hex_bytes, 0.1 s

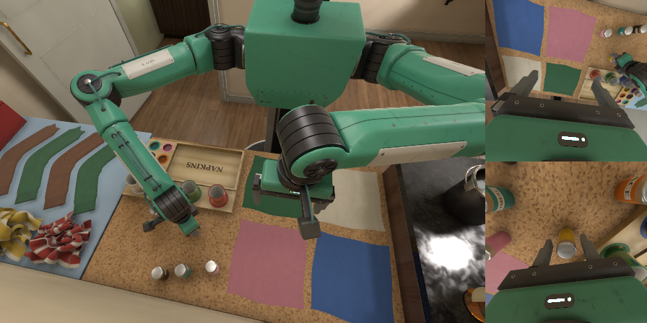R -201 768 222, 1 100 0, -63 1 78, 56. L 78 442 173, 0 100 0, -98 0 18, 110. Base. Camera 817, -2 85 53, 100 3 0

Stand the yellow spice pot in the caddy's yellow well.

7FB8078228008008007CF800800800800800800000800800800
